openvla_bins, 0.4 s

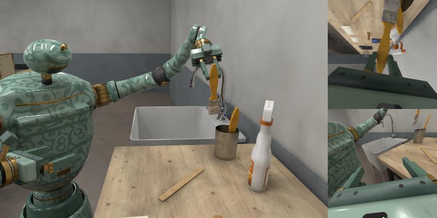R -306 130 650, 49 -11 87, 87 10 -48, 110. L 175 -121 810, 17 84 -51, 98 -19 1, 31. Camera 1356, 1 -95 -31

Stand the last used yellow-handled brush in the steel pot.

128 128 128 128 128 128 255 171 139 136 100 87 140 0
